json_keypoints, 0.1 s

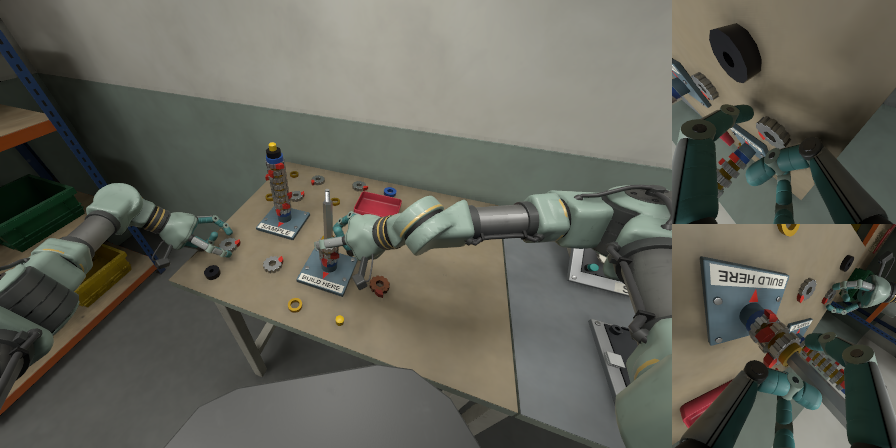R 520 -73 107, 55 52 -66, 46 47 76, 50, tips 0 28 102, 31 18 147, -31 18 147. L 646 217 4, 5 -67 -74, -7 74 -67, 65, tips 0 -28 102, 41 -24 147, -40 -23 147. Base. Head -9 43. Camera 109 -13 553, 72 -11 -68, -15 -99 0
{"right": {"points": [454.1, -135.7, 185.4, 503.3, -89.4, 80.2, 535.7, -56.7, 133.3], "thumb": [0.0, 28.0, 101.9], "index": [30.7, 17.6, 147.0], "middle": [-31.1, 18.1, 147.1]}, "left": {"points": [639.4, 296.6, 93.4, 643.1, 248.1, -24.3, 648.7, 185.0, 32.7], "thumb": [0.0, -28.4, 101.9], "index": [40.6, -23.6, 146.8], "middle": [-40.3, -23.2, 146.8]}, "base": [0.0, 0.0, 0.000], "head": [-0.155, 0.747]}

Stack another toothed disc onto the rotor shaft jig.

{"right": {"points": [454.0, -135.7, 185.4, 503.2, -89.5, 80.1, 535.8, -56.6, 133.4], "thumb": [0.0, 27.9, 101.3], "index": [31.0, 18.0, 147.0], "middle": [-31.2, 18.3, 147.1]}, "left": {"points": [639.5, 296.7, 93.5, 643.5, 244.7, -21.1, 648.5, 188.6, 29.6], "thumb": [0.0, -28.0, 102.3], "index": [35.6, -20.6, 149.8], "middle": [-35.3, -20.2, 149.8]}}
